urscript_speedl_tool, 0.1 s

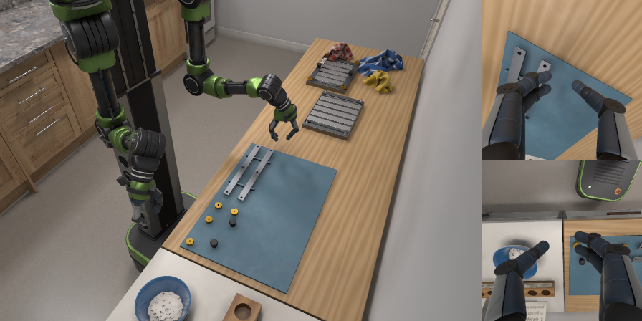R -276 869 671, 0 100 0, 38 0 93, 39, tips 0 -28 145, 12 27 147, -12 27 147. L 167 941 1120, -3 100 -2, 100 3 -5, 31, tips 0 24 146, 12 -24 147, -12 -24 147. Base. Camera 1904, 0 69 72, 100 0 0

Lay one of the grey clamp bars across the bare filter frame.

speedl(in_tool([0.000, 0.000, 0.000, 0.00, 0.00, 0.00]), a=5) # right
rq_move(177) # right
set_thumb([0.000, 0.000, 0.000]) # right
set_index([0.000, 0.000, 0.000]) # right
set_middle([0.000, 0.000, 0.000]) # right
speedl(in_tool([-0.227, -0.109, 0.036, -0.12, 0.06, 0.55]), a=5) # left
rq_move(193) # left
set_thumb([0.000, 0.000, 0.000]) # left
set_index([0.000, 0.000, 0.000]) # left
set_middle([0.000, 0.000, 0.000]) # left
set_base([0.000, 0.000, 0.00])
